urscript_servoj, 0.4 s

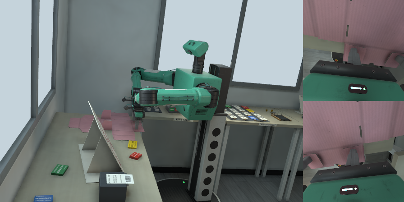R joints 82 55 -102 133 -106 80 -93, 400 -213 20, 0 0 -100, -12 -99 0, 0. L joints 91 10 -107 111 84 -73 95, 420 -53 20, 0 -1 -100, -12 -99 1, 0. Torso joints 577. Base. Camera 941 1789 737, -30 -92 -26, -95 28 12
servoj([1.4394, 0.9588, -1.7806, 2.3175, -1.8509, 1.3913, -1.6252]) # right
rq_move(255) # right
servoj([1.5816, 0.1747, -1.8755, 1.9337, 1.4613, -1.2752, 1.6525]) # left
rq_move(255) # left
set_torso([0.577])
set_base([0.000, 0.000, 0.0000])

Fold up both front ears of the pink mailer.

servoj([1.4671, 0.9661, -1.7581, 2.3328, -1.8071, 1.4166, -1.6270]) # right
servoj([1.6026, 0.1823, -1.8521, 1.9484, 1.4887, -1.2977, 1.6517]) # left
